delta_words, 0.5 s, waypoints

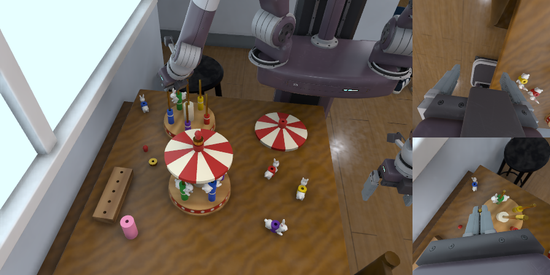R -126 628 819, -34 81 47, 81 0 59, 7. L 469 702 446, 0 100 0, -99 0 16, 94. Base. Camera 829, 0 73 68, 100 0 0

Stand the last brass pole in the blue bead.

R down 12 tipnear 1 ccw 1 close 7 L right 1 tipaway 0 B500500501
